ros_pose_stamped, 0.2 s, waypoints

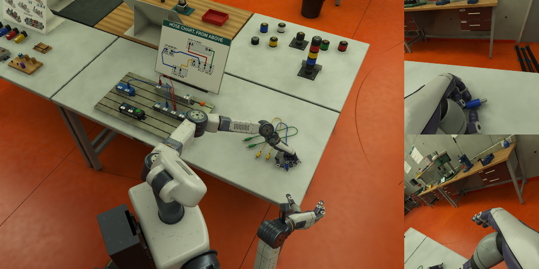R 520 -82 235, 58 72 -38, 76 -65 -5, 96, tips 15 -12 123, 21 106 124, 4 106 125, -13 107 122, -28 104 102. L 656 179 -3, -22 -47 -86, -91 42 0, 12, tips 17 -28 106, 17 -66 108, 7 -43 74, -10 -40 66, -22 -39 60. Base. Camera -35 -487 1400, 24 57 -78, 90 -42 -4
right_pose: {position: {x: 0.5195, y: -0.0818, z: 0.2351}, orientation: {x: -0.762, y: -0.334, z: -0.495, w: 0.253}}
right_gripper: {position: 0.0960}
right_thumb: {thumb_x: 0.0149, thumb_y: -0.0120, thumb_z: 0.1231}
right_index: {index_x: 0.0211, index_y: 0.1056, index_z: 0.1242}
right_middle: {middle_x: 0.0039, middle_y: 0.1063, middle_z: 0.1253}
right_ring: {ring_x: -0.0125, ring_y: 0.1067, ring_z: 0.1216}
right_little: {little_x: -0.0281, little_y: 0.1044, little_z: 0.1022}
left_pose: {position: {x: 0.6564, y: 0.1790, z: -0.0031}, orientation: {x: 0.520, y: -0.811, z: 0.144, w: 0.226}}
left_gripper: {position: 0.0117}
left_thumb: {thumb_x: 0.0172, thumb_y: -0.0280, thumb_z: 0.1062}
left_index: {index_x: 0.0175, index_y: -0.0663, index_z: 0.1077}
left_middle: {middle_x: 0.0066, middle_y: -0.0432, middle_z: 0.0741}
left_ring: {ring_x: -0.0097, ring_y: -0.0400, ring_z: 0.0660}
left_little: {little_x: -0.0215, little_y: -0.0393, little_z: 0.0597}
base: {forward: 0.0000, left: 0.0000, turn_left: 0.000}

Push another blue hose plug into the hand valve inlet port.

right_pose: {position: {x: 0.5199, y: -0.0818, z: 0.2348}, orientation: {x: -0.762, y: -0.334, z: -0.495, w: 0.253}}
left_pose: {position: {x: 0.6566, y: 0.1789, z: -0.0049}, orientation: {x: 0.520, y: -0.811, z: 0.144, w: 0.227}}
left_gripper: {position: 0.0120}
left_thumb: {thumb_x: 0.0169, thumb_y: -0.0277, thumb_z: 0.1065}
left_index: {index_x: 0.0175, index_y: -0.0662, index_z: 0.1077}
left_middle: {middle_x: 0.0066, middle_y: -0.0432, middle_z: 0.0742}
left_ring: {ring_x: -0.0098, ring_y: -0.0402, ring_z: 0.0652}
left_little: {little_x: -0.0213, little_y: -0.0393, little_z: 0.0598}
base: {forward: 0.0000, left: 0.0001, turn_left: 0.000}
